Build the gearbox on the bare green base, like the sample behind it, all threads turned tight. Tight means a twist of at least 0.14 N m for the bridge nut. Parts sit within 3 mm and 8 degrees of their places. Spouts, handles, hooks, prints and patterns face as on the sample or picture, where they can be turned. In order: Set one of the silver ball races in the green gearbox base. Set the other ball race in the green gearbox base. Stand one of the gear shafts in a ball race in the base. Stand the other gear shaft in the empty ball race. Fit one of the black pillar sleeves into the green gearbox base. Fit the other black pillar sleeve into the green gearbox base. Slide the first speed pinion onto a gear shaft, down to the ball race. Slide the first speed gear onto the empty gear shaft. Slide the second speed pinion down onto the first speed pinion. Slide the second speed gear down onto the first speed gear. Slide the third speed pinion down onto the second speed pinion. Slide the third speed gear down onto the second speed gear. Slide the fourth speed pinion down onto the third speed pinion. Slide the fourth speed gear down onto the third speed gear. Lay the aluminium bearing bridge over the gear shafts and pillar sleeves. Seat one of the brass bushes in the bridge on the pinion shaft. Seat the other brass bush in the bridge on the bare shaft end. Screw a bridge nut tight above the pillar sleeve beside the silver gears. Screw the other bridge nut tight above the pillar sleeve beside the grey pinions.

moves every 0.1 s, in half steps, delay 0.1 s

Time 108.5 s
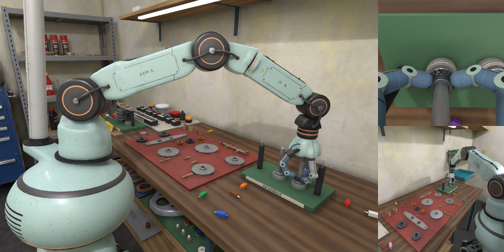C517 R594598421500600500485500599026t500480633i519511633m481510634e515497420

R500504500t500515489i479489484m521489483
R500502500t500501500i499500500m501500500
R500500500t500498500i501501500m499501500
Rt500495500i504502500m496502500
hold
R500496500t500496500i503501500
R500480500t500499499i500500499m500501499
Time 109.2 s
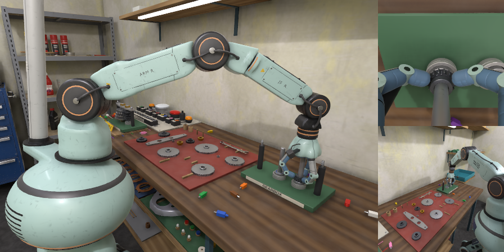C517 R594598421500600500485500599034t500475633i522512634m478512634e515497420

R500464500t500501499m501500499
R498444500
R498426500
R498408500
R495402505
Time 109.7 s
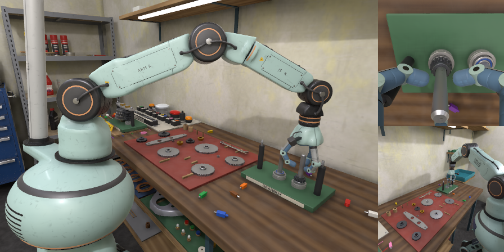C517 R594583421500600500485500599033t500476632i521512633m479512633e511488420

R472422529
R448450558
R434476575
R428492579
R427500581
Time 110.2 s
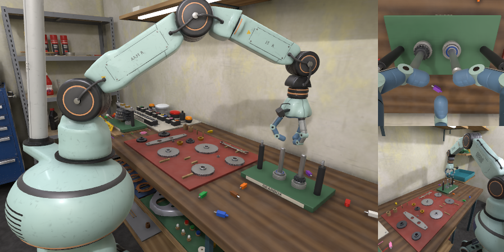C517 R582568434501600500485500599033t500476632i521512633m479512633e500471428

R429500581
R427500581
R427502581
R429506581
R429510581
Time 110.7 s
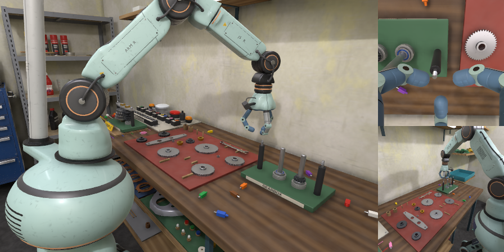C517 R560568459501600500485500599033t500476632i521512633m479512633e487461437

R430522578
R433536573
R435548573
R437552572
R436552570
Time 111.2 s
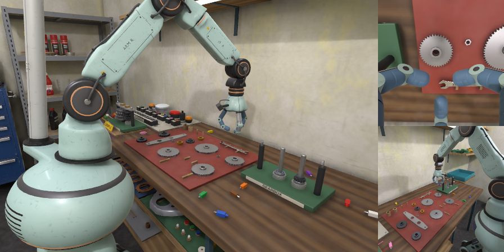C517 R543577477501600499485501599033t500476632i521512633m479512633e481460447

R436552570
R438552570
R438552568
R448548559
R460544547
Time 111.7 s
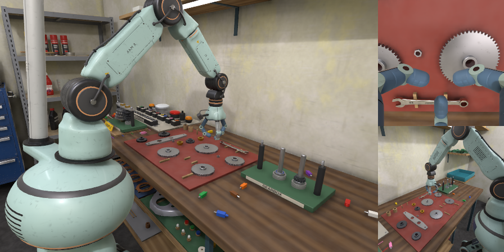C517 R524593497500600499485501599033t500476632i521512633m479512633e478466459

R472538531
R484532518
R494518508
hold
hold
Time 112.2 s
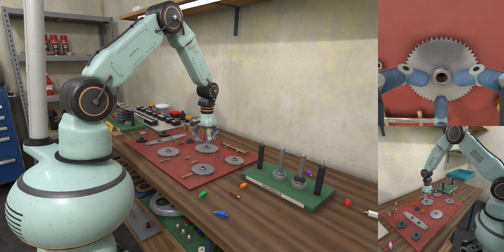C517 R520599502500600500485500599033t500476632i521512633m479512633e479470464

hold
hold
R502514500
R502526501
R503530503
R500526502
